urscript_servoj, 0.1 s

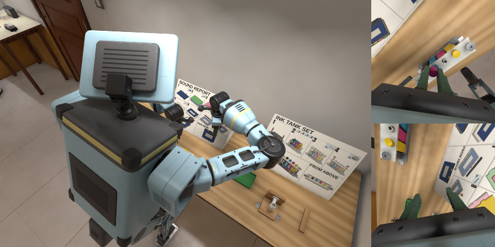R joints 108 41 -88 110 87 -90 -51, 461 -170 197, 1 0 -100, 86 50 0, 64. L joints 102 11 -93 118 79 -90 -126, 315 -17 146, -1 -1 -100, -80 -61 1, 20. Torso joints 446. Base. Camera -160 -419 1037, 52 37 -77, 57 -82 -1
servoj([1.8882, 0.7095, -1.5386, 1.9185, 1.5139, -1.5777, -0.8899]) # right
rq_move(107) # right
servoj([1.7723, 0.1959, -1.6280, 2.0562, 1.3721, -1.5623, -2.1960]) # left
rq_move(209) # left
set_torso([0.446])
set_base([0.000, 0.000, 0.0000])

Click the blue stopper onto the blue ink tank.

servoj([1.9003, 0.7311, -1.5265, 1.8498, 1.5238, -1.5909, -0.9797]) # right
servoj([1.7666, 0.1194, -1.6331, 2.0261, 1.3718, -1.5583, -2.2541]) # left
rq_move(240) # left
